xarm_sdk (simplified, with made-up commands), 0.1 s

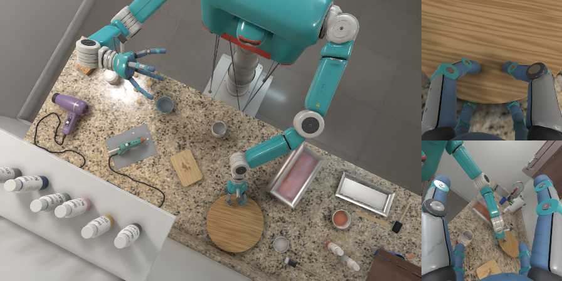R 438 -191 399, -17 98 -7, 97 16 -16, 126, tips 0 -73 123, 73 0 123, 0 72 123, -73 0 123. L 700 242 25, 64 29 -71, 75 -44 50, 44, tips 0 29 123, 29 0 123, 0 -28 123, -28 0 123. Camera 624 88 1173, -10 -5 -99, -44 90 0
right.set_servo_cartesian([437.6, -190.6, 399.5, -113.6, -80.0, 33.2])
right.set_gripper_position(850)
right.move_thumb(0.0, -72.6, 123.2)
right.move_index(73.2, 0.0, 123.0)
right.move_middle(0.0, 72.4, 123.3)
right.move_ring(-73.2, 0.0, 123.0)
left.set_servo_cartesian([699.6, 242.4, 24.5, 144.9, -30.0, 79.2])
left.set_gripper_position(295)
left.move_thumb(0.0, 29.1, 123.4)
left.move_index(29.3, 0.0, 122.9)
left.move_middle(0.0, -28.1, 122.8)
left.move_ring(-27.9, 0.0, 122.9)

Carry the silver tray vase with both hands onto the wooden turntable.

right.set_servo_cartesian([438.2, -190.4, 399.4, -113.6, -80.0, 33.2])
right.move_thumb(0.0, -72.5, 123.2)
right.move_index(72.9, 0.0, 123.1)
right.move_ring(-72.9, 0.0, 123.1)
left.set_servo_cartesian([699.5, 243.3, 22.7, 144.9, -30.0, 79.2])
left.set_gripper_position(263)
left.move_thumb(0.0, 24.1, 123.4)
left.move_index(25.3, 0.0, 123.9)
left.move_middle(0.0, -25.1, 123.8)
left.move_ring(-24.9, 0.0, 123.9)
